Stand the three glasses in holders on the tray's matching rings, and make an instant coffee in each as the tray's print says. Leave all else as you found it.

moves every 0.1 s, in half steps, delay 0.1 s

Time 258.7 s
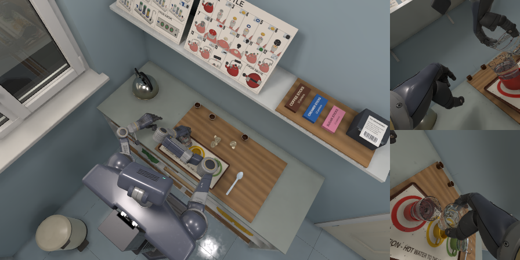C565 R511847396535592484558492581060t515510625i524585625m506584625r490543556l478542551e541811337 L468854426560571538440571462032t515486625i515421626m506456574r490460566l478461560e432870332

R513498486512500517500
R513500486512500517500
R512500488511500514500
R516500486513500515500
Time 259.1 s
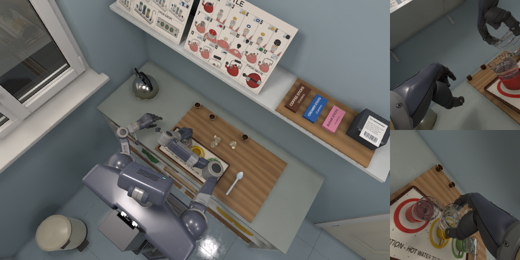C565 R513847394523597492559492580060t515510625i524585625m506584625r490543556l478542551e549815333 L468854426560571538440571462032t515486625i515421626m506456574r490460566l478461560e432870332

R523498480514500518500
R529496476514500518500e550522462
R531496473512500517500e549522459
R532500471511500514500e546526456
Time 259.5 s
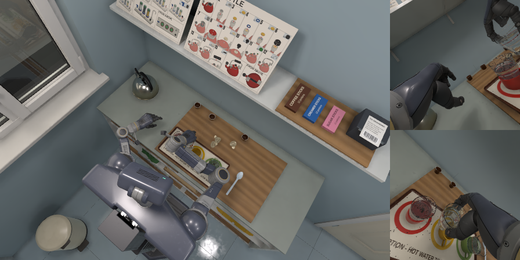C565 R517847391511599502560491579060t515510625i524585625m506584625r490543556l478542551e558821326 L468854426560571538440571462032t515486625i515421626m506456574r490460566l478461560e432869331

R531502473511500514500e541528453
R529502476509500513500e536526453
R529504476508500511500e531524455
R526506479507500508500e525522459
